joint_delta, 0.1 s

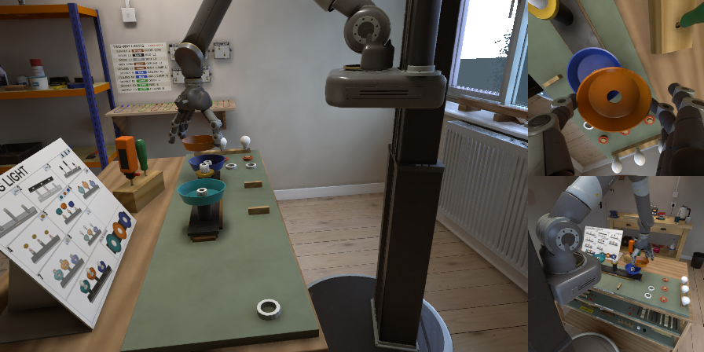R joints 7 43 7 104 -19 38 9, 601 -13 174, 1 0 -100, 97 -24 1, 112, tips 0 -73 176, 30 95 176, 0 63 178, -30 95 177. Torso joints 889. Base. Camera 124 1091 476, 21 -91 -35, -98 -21 -3

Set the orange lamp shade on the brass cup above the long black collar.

R443469498544509488557485t500512502i500500500m500480500r500500500 B500500500
